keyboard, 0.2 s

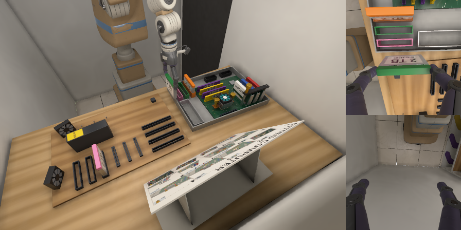R -821 222 1121, 0 100 0, 45 0 -89, 126, tips 0 -74 146, 0 74 147. L -25 467 602, -1 100 0, 40 0 -92, 93, tips 0 55 146, 0 -54 147. Base. Camera 602, -2 76 64, 100 3 0

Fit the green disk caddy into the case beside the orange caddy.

L> d35 f4 w30 e1 x15
